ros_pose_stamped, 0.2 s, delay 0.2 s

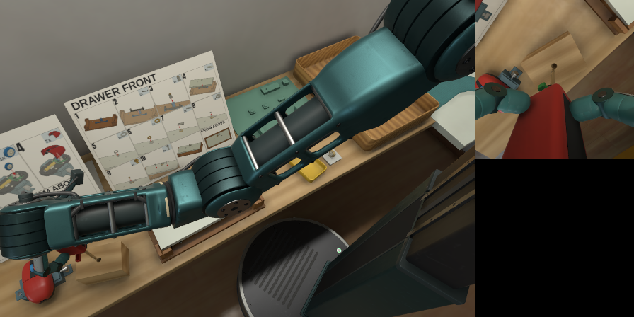R 461 409 210, 1 2 -100, -98 22 0, 41, tips 0 -33 140, 20 12 136, -26 15 138. Base. Camera 103 384 831, 28 -45 -85, -82 -57 3
pose: {position: {x: 0.4611, y: 0.4087, z: 0.2098}, orientation: {x: -0.625, y: 0.780, z: 0.006, w: 0.011}}
gripper: {position: 0.0407}
thumb: {thumb_x: 0.0000, thumb_y: -0.0331, thumb_z: 0.1396}
index: {index_x: 0.0200, index_y: 0.0116, index_z: 0.1361}
middle: {middle_x: -0.0257, middle_y: 0.0148, middle_z: 0.1382}
base: {forward: 0.0000, left: 0.0000, turn_left: 0.000}

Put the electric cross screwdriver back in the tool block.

pose: {position: {x: 0.4602, y: 0.4079, z: 0.1931}, orientation: {x: -0.625, y: 0.780, z: 0.005, w: 0.011}}
gripper: {position: 0.0258}
thumb: {thumb_x: 0.0000, thumb_y: -0.0119, thumb_z: 0.1274}
index: {index_x: 0.0000, index_y: 0.0001, index_z: 0.1211}
middle: {middle_x: 0.0002, middle_y: -0.0001, middle_z: 0.1199}
base: {forward: 0.0001, left: 0.0000, turn_left: 0.000}
